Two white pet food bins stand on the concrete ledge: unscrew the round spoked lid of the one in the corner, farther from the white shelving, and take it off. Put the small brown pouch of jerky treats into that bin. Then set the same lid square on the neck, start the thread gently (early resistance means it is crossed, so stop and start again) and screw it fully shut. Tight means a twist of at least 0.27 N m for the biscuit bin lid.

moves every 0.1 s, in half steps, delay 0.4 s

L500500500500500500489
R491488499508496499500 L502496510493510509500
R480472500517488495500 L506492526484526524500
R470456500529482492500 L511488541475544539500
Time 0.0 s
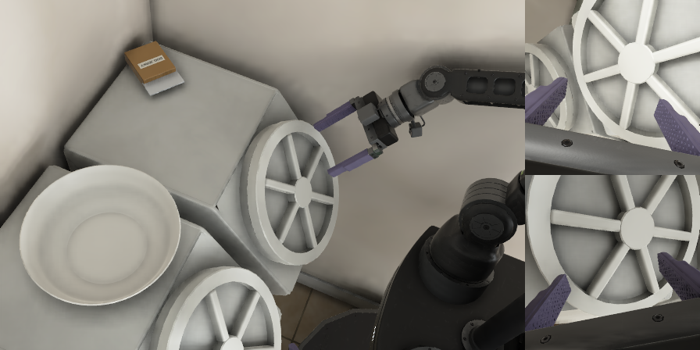C557 R560744423427567485520499402110e680670396 L526744312474567570405497468110e620665274

R459444500539476490500 L515484552469560550500
R452436500543472489500 L516482558465570556500
R451434501545472488500 L516482558465572556500
R451438503546472490500 L516482558467574555500
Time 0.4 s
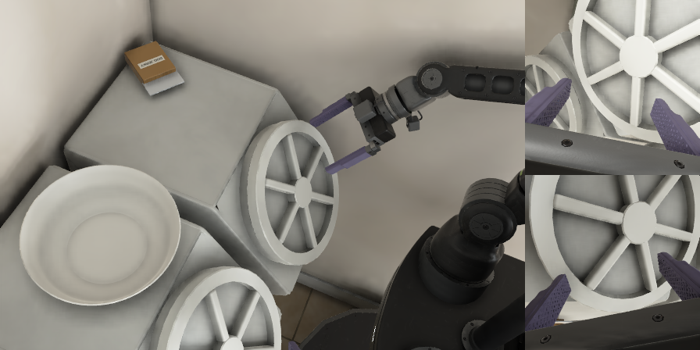C557 R557740423430570487526508404110e678669396 L527743315475570567403483482099e622665274

R452440505544472490500 L516482558466576553500
R450444506544474490500 L517482560466578549500
R449450508544474490500 L517482560467578546500
R447454509544472490500 L516482558469578545500
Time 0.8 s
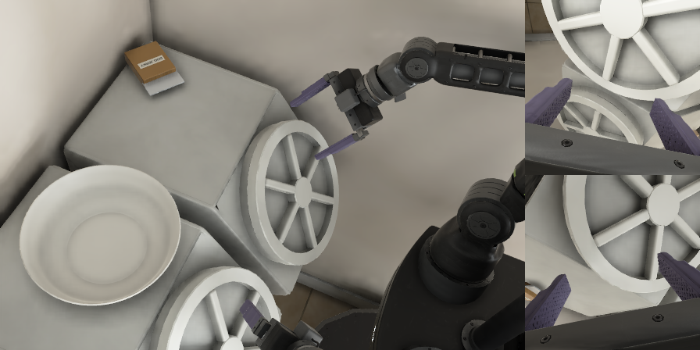C557 R546726423438579498547535419110e669666397 L530739328478577560425447540099e625667271

R448456511546472490500 L516482558470580543500
R449458513546474490500 L517484560471582540500
R447460513546474490500 L518486560473582539500
R453464511539476490500 L518486560473580539500
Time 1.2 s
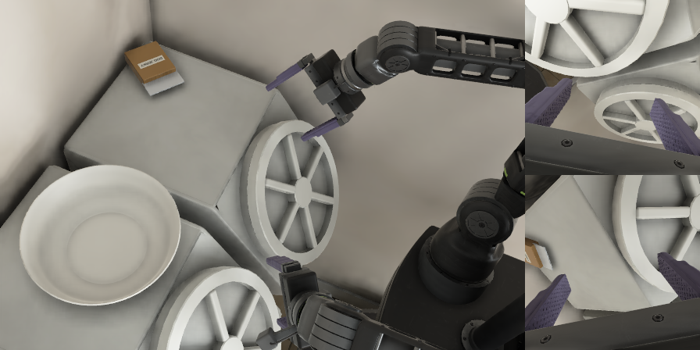C557 R536715425444582511563552442110e658663402 L533735340481583552478445580099e621667268

R463470509532480493500 L521488561473580539500
R477480507522488495500 L523494560474582537500
L523496560476582536500
L520500559477578538500
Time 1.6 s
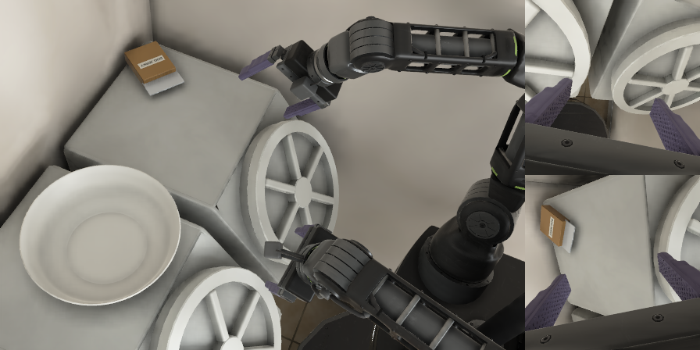C557 R523705428447579529578559481110e644664410 L537732355483589543554472579099e611666268

L523504560476578541500
L525510559476578541500
L526514556476576541500
L526520552475574543500
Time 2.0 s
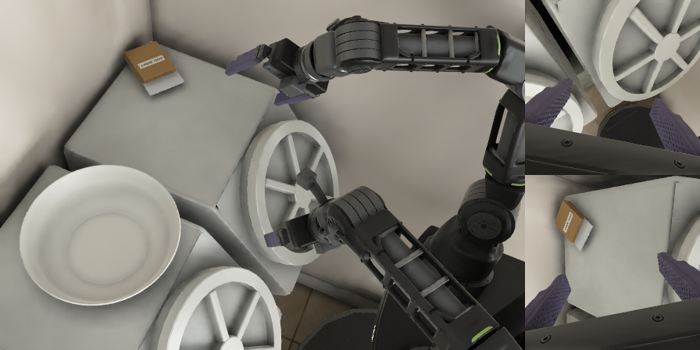C557 R519702429447577535581558494110e637665414 L541730369481592536595507532099e600664272

L525524550474572546500
L525528544474570548500
R501498497 L523530538473568548500
L523530534468566548500
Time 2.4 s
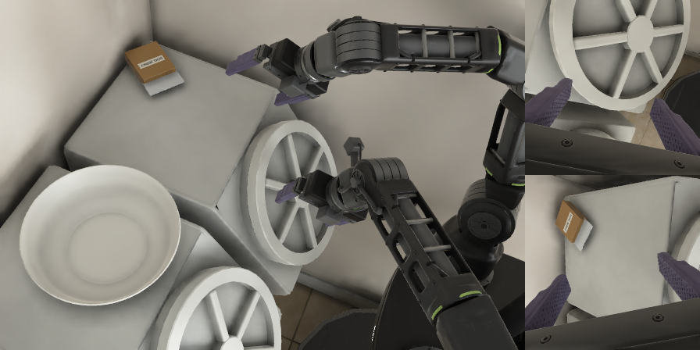C557 R519702429447577535581558494110e637665414 L547733382472591531588537470099e591663279

L521530530465564547500
L521532528464564548500
L521532528459560547500
L519530529457558546500
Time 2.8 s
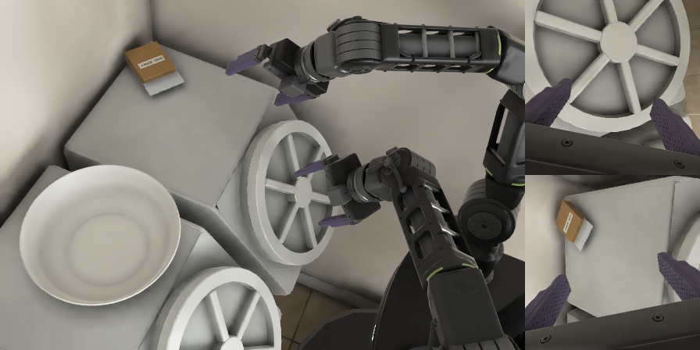C557 R519702429447577535581558494110e637665414 L552740392456585531541549423099e585663287

L519530529455556547500
L519528525450554547500
L519526525448550546500e509514572
L515522520453544537500e530504557
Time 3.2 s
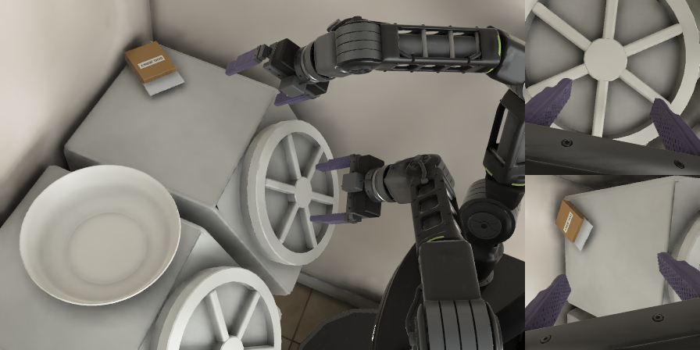C557 R519702429447577535581558494110e637665414 L556747399442575531483526405099e580664299

L512514512462534529500e539498536
L509506505477520518500e527498519
L504502500492508506500e511500506
hold
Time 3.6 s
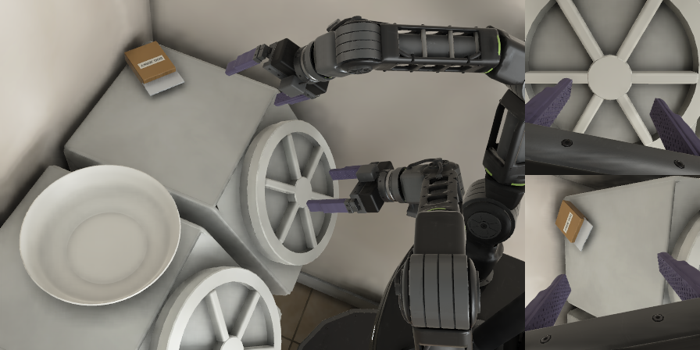C557 R519702429447577535581558494110e637665414 L560754405430565530445478420099e578668315

hold
hold
hold
R503498497
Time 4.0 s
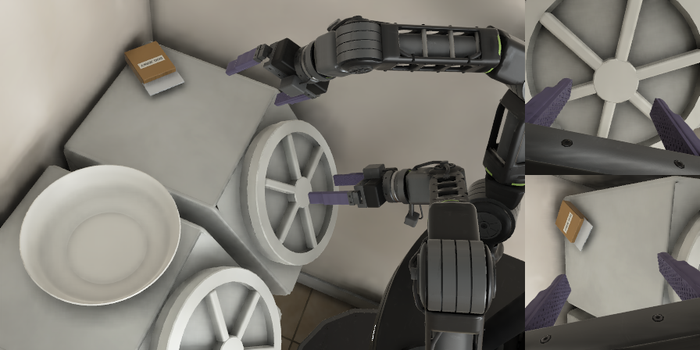C557 R519702429447577535581558494110e637665414 L561755406427561530439460432099e584668320

R505496496 L502498495
hold
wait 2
L480520504
L458540509
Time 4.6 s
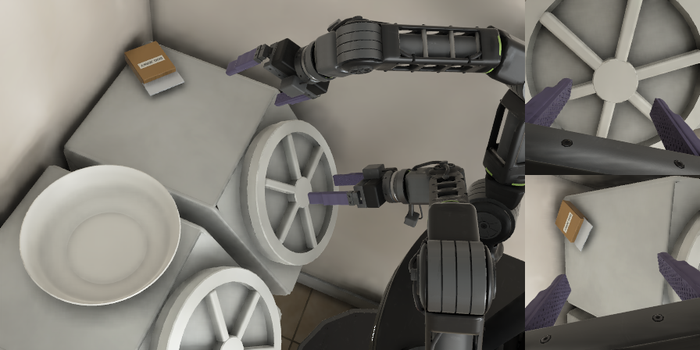C557 R519702429447577535581558494110e637665414 L561755406427561530439460432099e584667320

L454542509
L460534508
L471524508
L481516506500500500471
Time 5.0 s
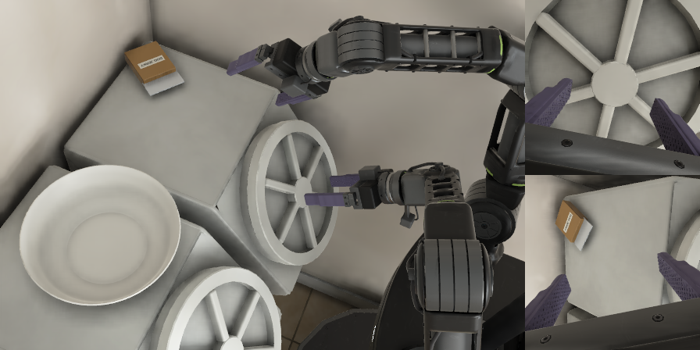C557 R519701429447577535581558494110e637665414 L558759407427561530439460432099e583668321

L488510503
L492506501
hold
hold
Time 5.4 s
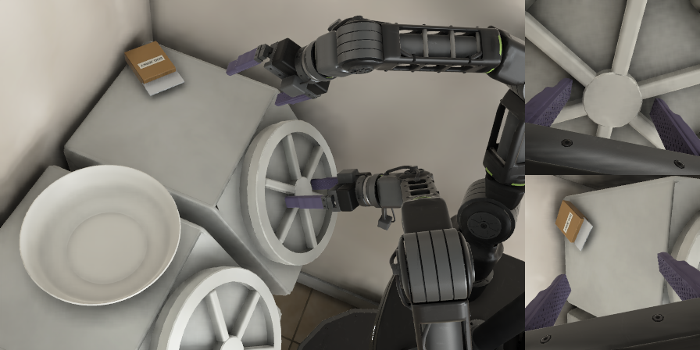C557 R519701429447577535581558494110e637665414 L550766409427562530439460432099e579671325

hold
hold
hold
hold
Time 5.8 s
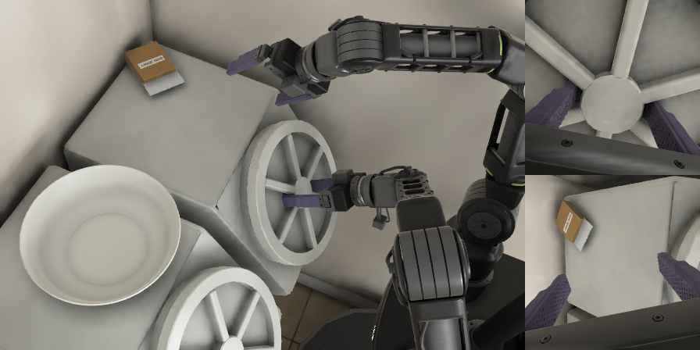C557 R519701429447577535581558494110e637665414 L548767410427562530439460432082e578672327

L502498495511490495478
L502496495526478489500
L504496494541466483500
L504496494556454479500
L504496494571440472500
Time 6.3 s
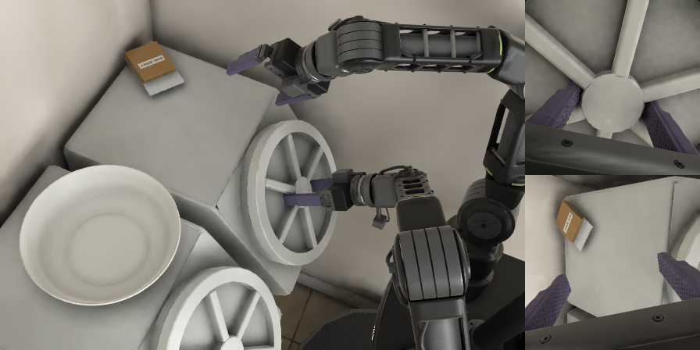C557 R519701429447577535581558494110e637665414 L548767410427561530439460432077e579672327

L504496494579434467500
L504496494581432466500
L504496494579432467500
L504496494580432469500
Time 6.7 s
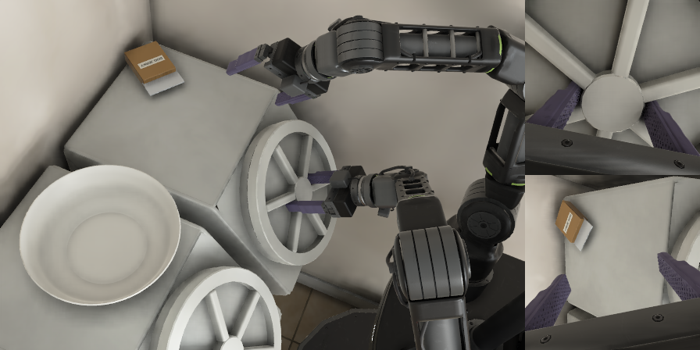C557 R519701429447577535581558494110e638665414 L548767410427561530461498408077e579672327

L504496494580432469500
L504496494580432469500
L504496494582432468500
L504496494580432469500e493502499
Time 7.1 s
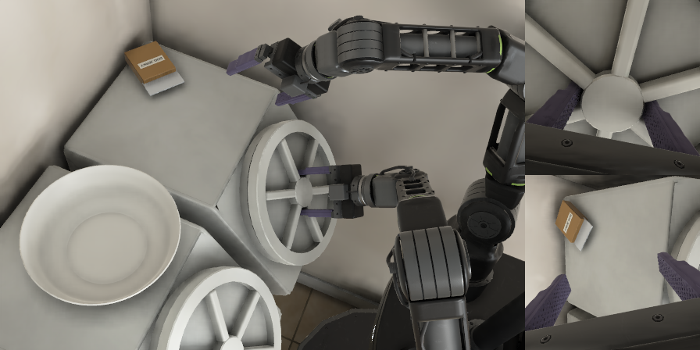C557 R519701429447577535581558494110e638665414 L548767410427561530518560422077e579672326

L504496494580432469500
L504496494579432467500
L504496494579432467500
L504496494568440471500
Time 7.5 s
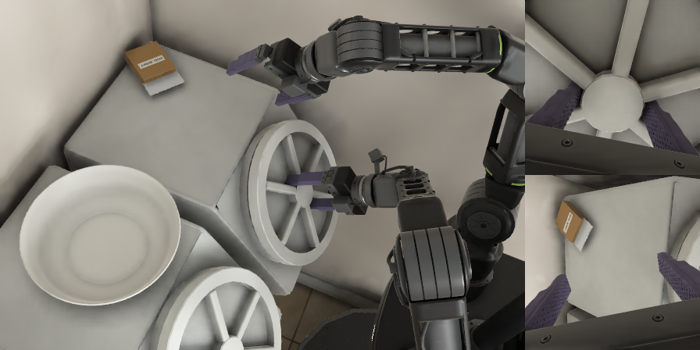C557 R519701429447577535581558494110e638665413 L548767410427561530562578491077e579672326

R500498496 L504496494557452476500
L506492493541466483500
L508492494526476489500
L507492495514488496500
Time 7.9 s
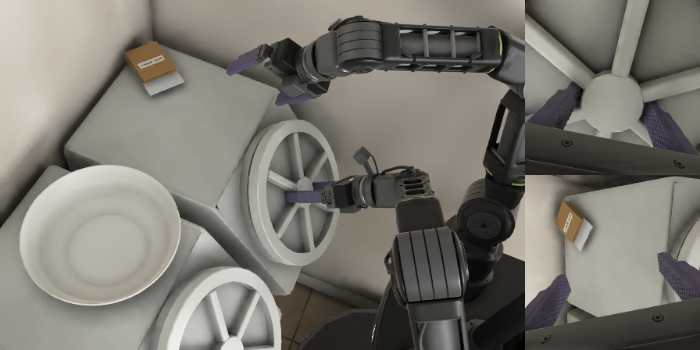C557 R519701429447577535581558494110e638665413 L549766410427561530563542565077e578672326

hold
hold
L502498499500500500500
hold
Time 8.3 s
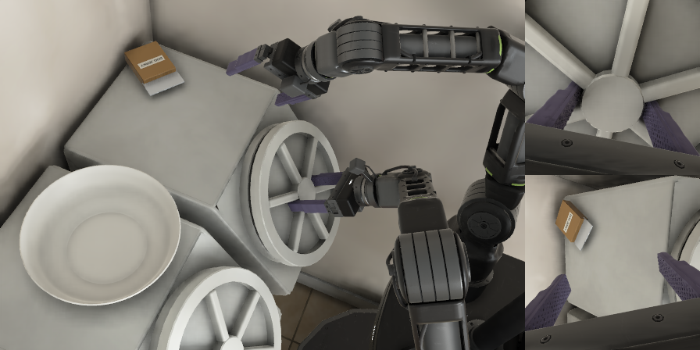C557 R519701429447577535581558494110e637665414 L550766409427562529547514587077e578672326

hold
L501496497
hold
hold
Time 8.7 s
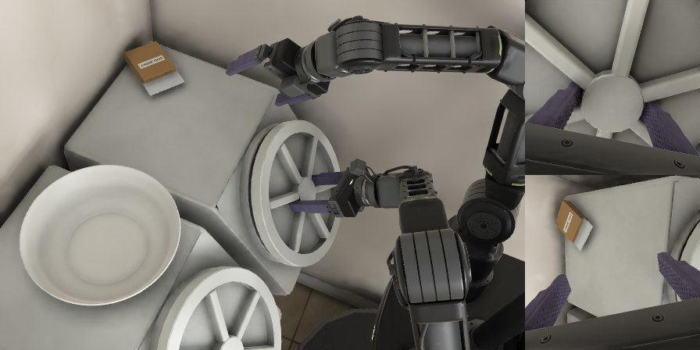C557 R519701429447577535581558494110e637665414 L550766409427562530547514587077e578672325

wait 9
R498500501502498499500
R481506512509490496500 L506492493
R460512530518482490500 L511486489
R439520545529474486500 L518476482
R424524556534468483500 L525466472
R419524560535466481500 L519454453
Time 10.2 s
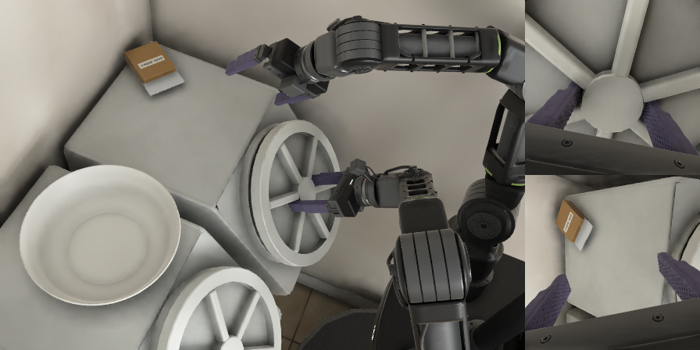C557 R519701429447577535581558495110e637665414 L550765409427562530547514587077e578672325

R419524560536464483500 L508446436
R418524558536464483500 L486446426
R419524560538466482500 L469450422
R416526559536466483500 L455456419
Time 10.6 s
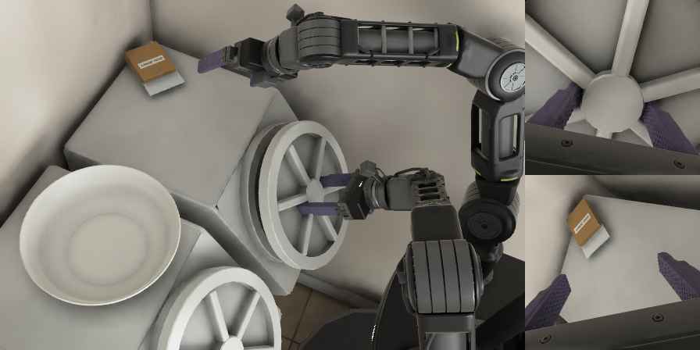C557 R503707441448575541586545525110e624670419 L554760404427562530548514587077e581669321

R417528561534466483500 L452458421
R423534558530472488500 L449458424
R430540555525478492500 L449460426
R449540543514488496500 L447462425
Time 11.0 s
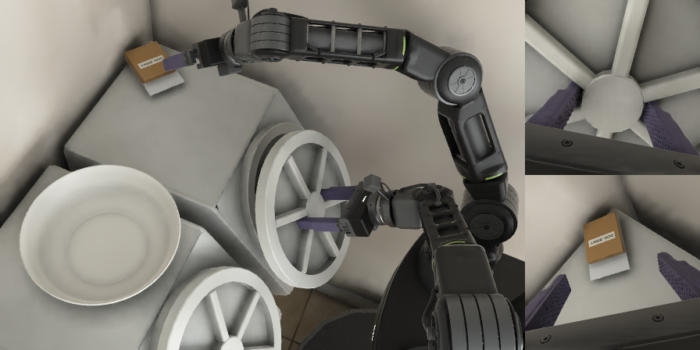C557 R485713454448572546579521557110e606680423 L550749388427562530548514587077e585663300

R467534529 L447462425
R485516515 L448460427
L448460427
L448462427
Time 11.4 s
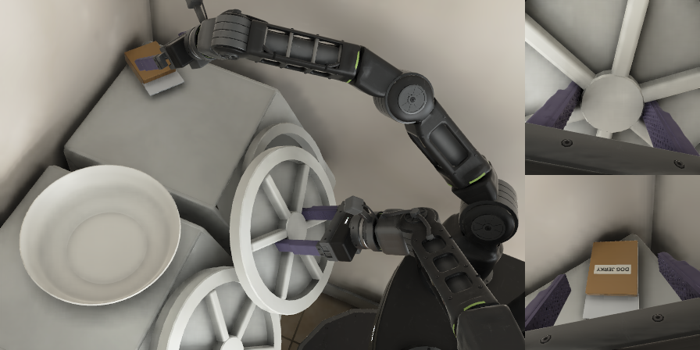C557 R469722467446568549568501574110e589694421 L538740372427562530548514587077e594663277

L448464428
L456468441
L465474454
L483484475
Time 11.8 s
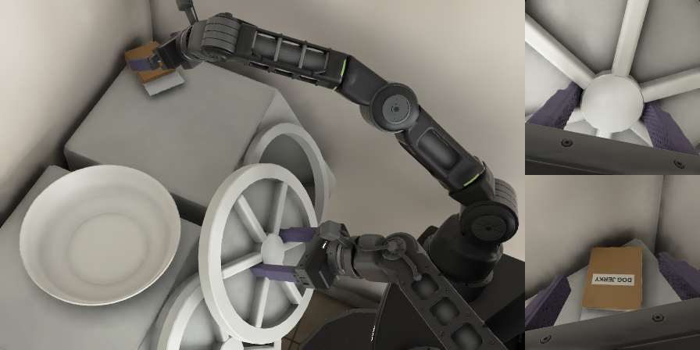C557 R465725470445567550567500574110e583700420 L525732355427562530548514587077e606668261

hold
hold
hold
hold
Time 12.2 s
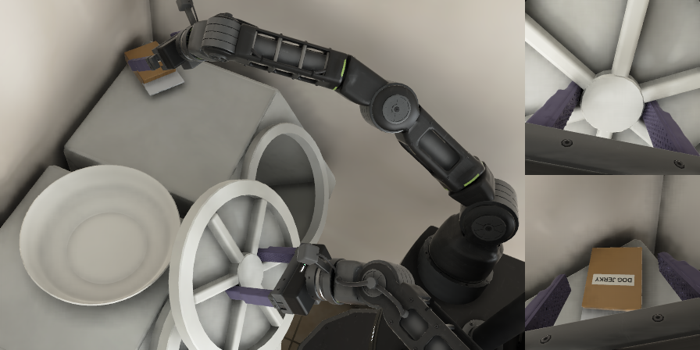C557 R465725470445567550567500574110e583700420 L516727343427562530548514587077e612673254

hold
hold
hold
hold
L502496499
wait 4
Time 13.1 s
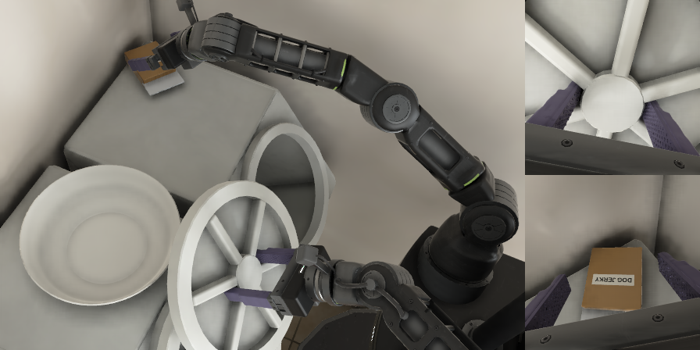C557 R465725470445567550567501574110e583700420 L516727343427561530547514587077e613673254

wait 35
R495520504
R490540506
R490544508
R494534507
R499524503
R500516500
hold
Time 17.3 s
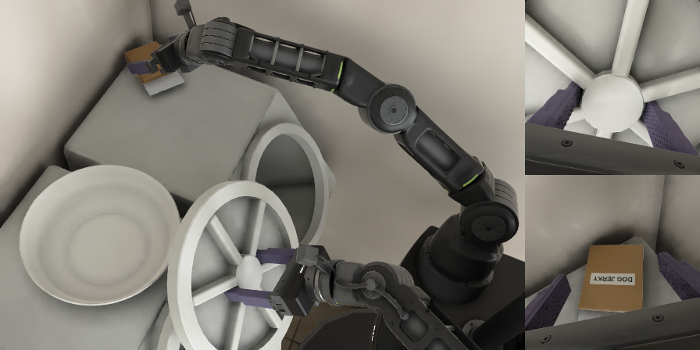C557 R464730471445567550567501574110e583702421 L516726343427561530547514587077e613673254

hold
hold
hold
R503498501
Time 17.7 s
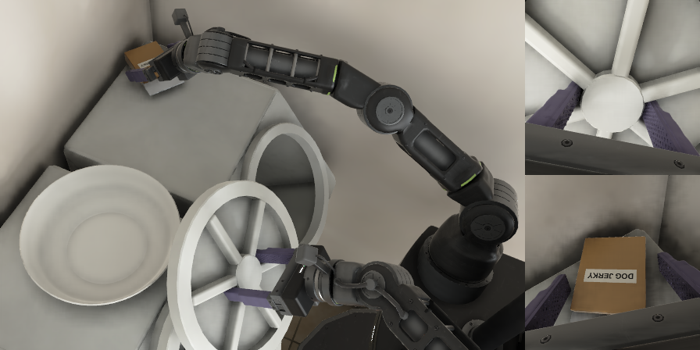C557 R463736472445567550567501574110e582704422 L516726343427561530547514587077e613673254

hold
R503498501
hold
hold
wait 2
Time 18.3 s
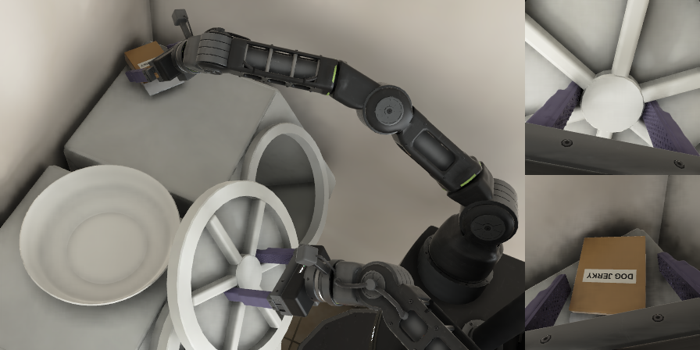C557 R463737472445567550567501574110e582704422 L516726343427561530547514587077e613673254

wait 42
R504498498500500500460
R504498498500500500460
R503498501500500500460
hold
hold
R504496498500500500460
R504496498500500500460
R504498498501500502460
R502498499501500502490
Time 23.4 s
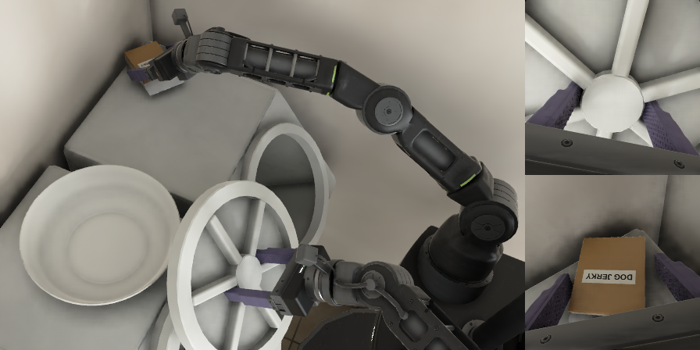C557 R463737472445567550567500574098e582704422 L516726343427561530547514587077e613673254

R503498501500500500490
R502500499500500500490
R502500499500500500490
R504500498500500500490
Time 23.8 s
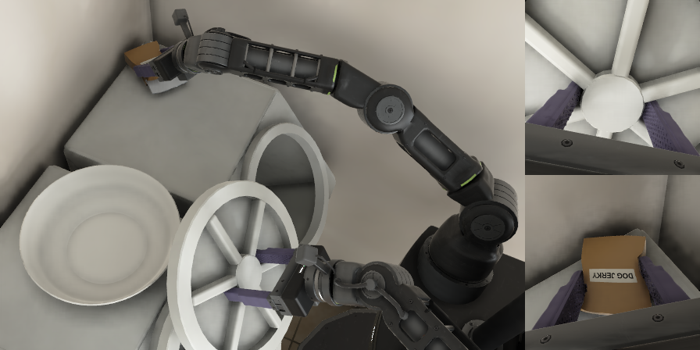C557 R463736472445567550567501574063e583703422 L516726343427561530547514587077e613673254

R504500498500500500490
R502498499500500500490
R502498499500500500490
R502500499500500500490
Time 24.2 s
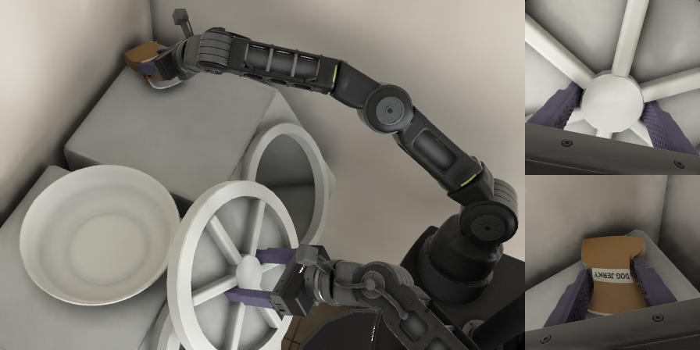C557 R463736472445567550567501574053e582704422 L516726343427561530547514587077e613673254

R503500501500500500490
R502498499500500500490
hold
hold
hold
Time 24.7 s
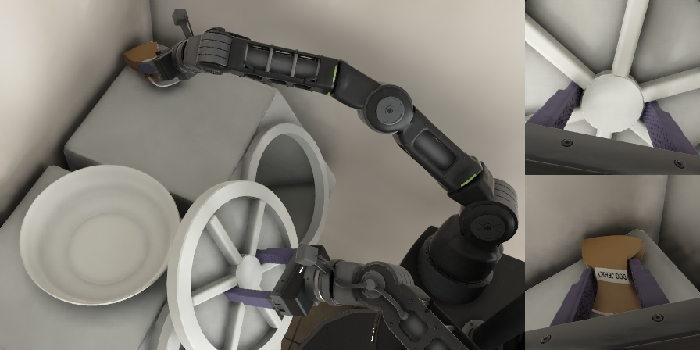C557 R463736472445567550567500574043e582704422 L516726343427561530547514587077e613673254

R504498498500500500490
R504500500500500500490
R503500501500500500490
R503500501500500500490
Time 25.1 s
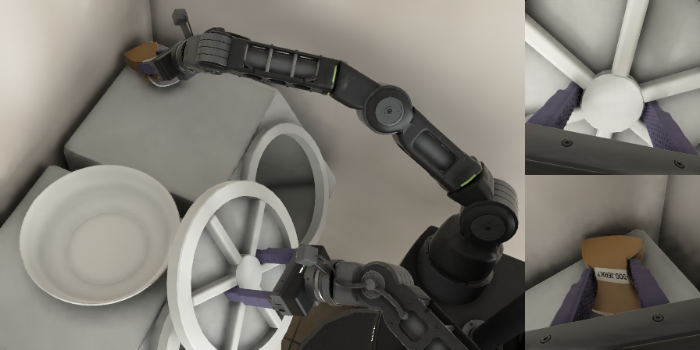C557 R463736472445567550567500574041e582704422 L516726343427561530547514587077e613673254

R502500499500500500490
hold
R504498498
R507488497
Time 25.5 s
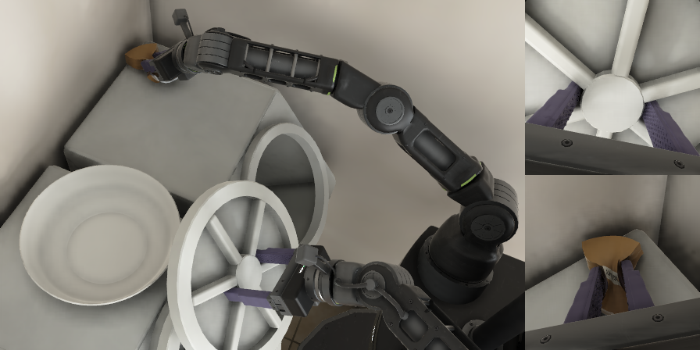C557 R463736472445567550567500574025e582704422 L516726343427561530547514587077e613673254

R514474496
R520456491e516480508
R528444490
R528444490
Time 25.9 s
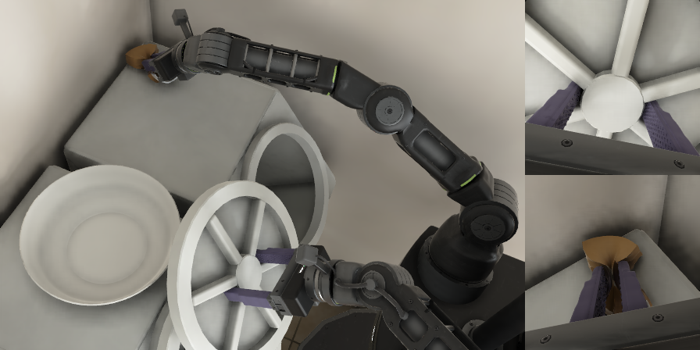C557 R463736472445567550567500574017e582703422 L516727343427561530547514587077e613673254

R524450490
R516468491
R507486497
hold
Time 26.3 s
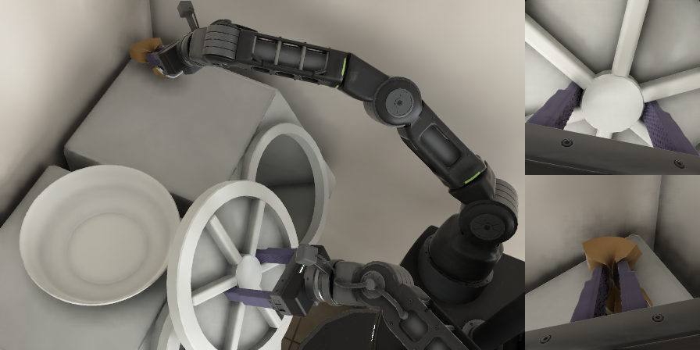C557 R466730471445567550567500574017e586699423 L515726343427561530547514587077e613673254

hold
hold
R522496480
R541492459500502500500
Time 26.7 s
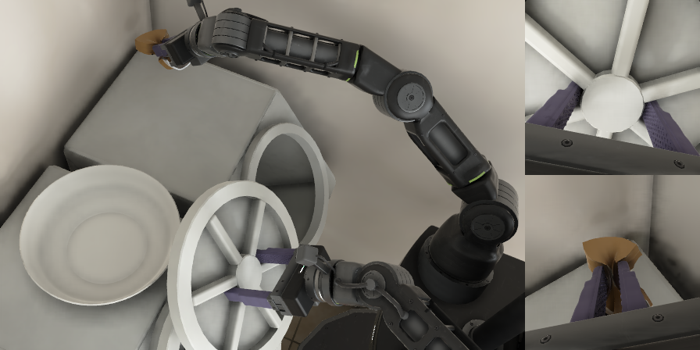C557 R470721469445567550568500574017e589695423 L516726343427561530547514587077e613673254

R559488445498506501500
R569490432498506501500
R574490428497506499500
R575488425497506499500
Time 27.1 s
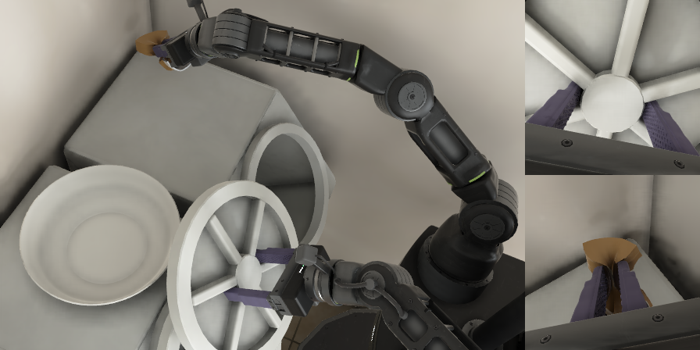C557 R470722469445567550567500574017e591693424 L515727343427561530547514587077e613673254

R573488426497506499500e555464486
R573488426497508499500e550470485
R573490426497508499500
R572490424497506499500
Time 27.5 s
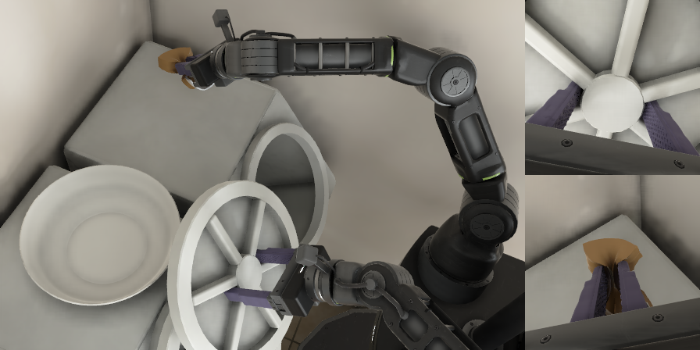C557 R485719454447567552570501571017e606680423 L516726343427562530547514587077e612673254

R573492426497506499500
R574494428496508500500
R576498427496508500500
R576506429495508498500
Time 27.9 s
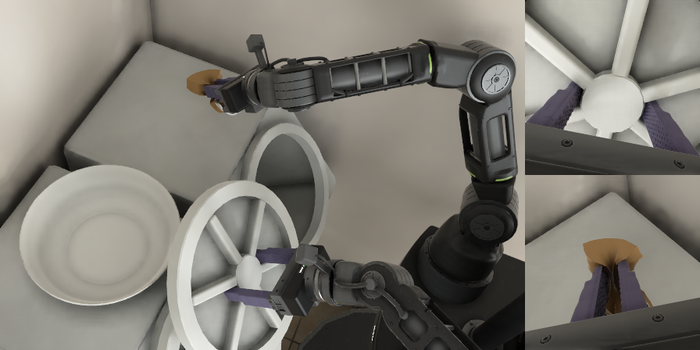C557 R501717437449567554574502567017e618672419 L516726343427562530547514587077e612673254

R576518433493508499500
R576530438489510500500
R571550451487512499500
R561568464485510500500
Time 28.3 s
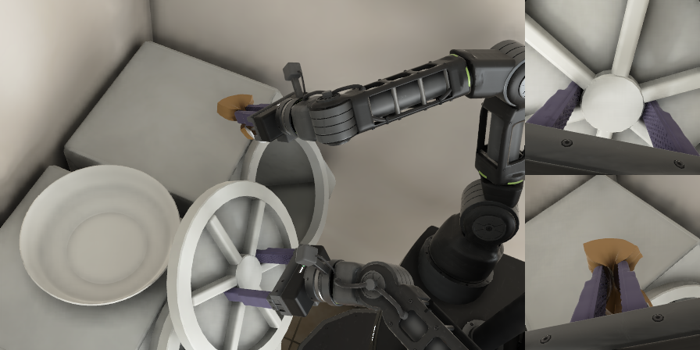C557 R515717423451568555577504564017e629666414 L516727343427562530547514587077e612673254

R546584485481510501500
R532592504481510501500
R518596516480508500500
R510598524480508500500
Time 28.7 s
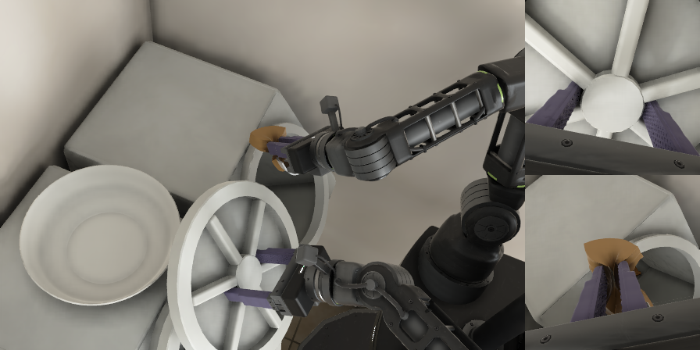C557 R533724408456572554582508557017e638664410 L516726343427561530547514587077e612673254

R510598528481508501500
R509594527484506502500
R507582523486506502500
R508566518487506501500
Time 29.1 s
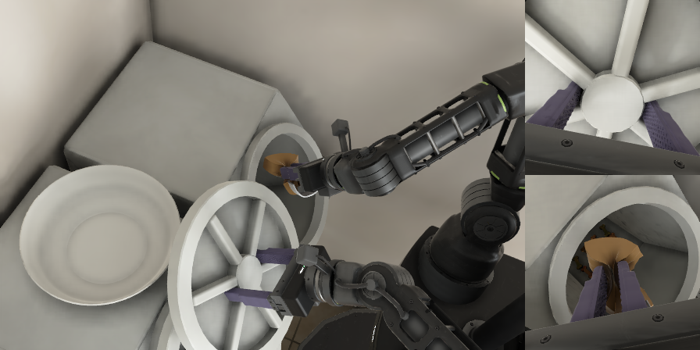C557 R540745408458578546586516549017e641664410 L516726343427561530547514587077e612673254

R506536510492502501500
R503510503
hold
hold
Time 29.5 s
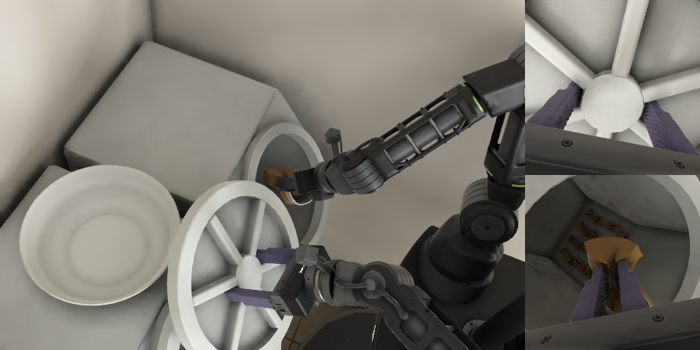C557 R542766414460583538588523542017e637665413 L516726343427561530547514587077e612673254

hold
hold
R500498500
hold
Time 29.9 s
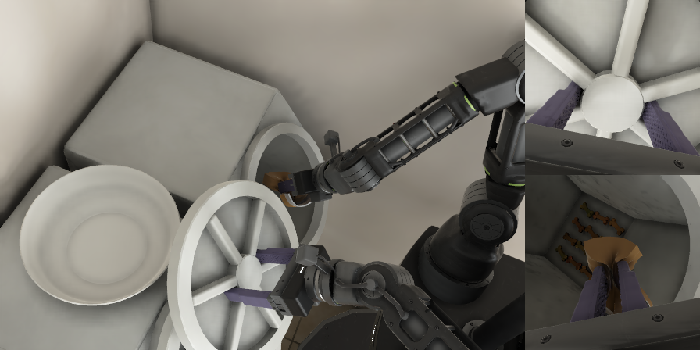C557 R543771416460584536588525540017e636666414 L516726343427561530547514587077e612673254

R500498500
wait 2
R488524512
R473552522498500501500
R463570531e433532541
R460578534497500503500e428542545
R456582534498500505500
